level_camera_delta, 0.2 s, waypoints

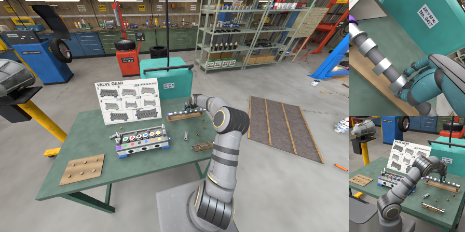R 93 585 642, 0 100 0, -24 0 97, 14, tips 13 24 104, 19 54 106, 0 48 104. Base. Camera 652, 0 70 72, 100 0 0

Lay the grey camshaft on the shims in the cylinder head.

R504494494500500500486t501529487i498481493m504487492 B500500500
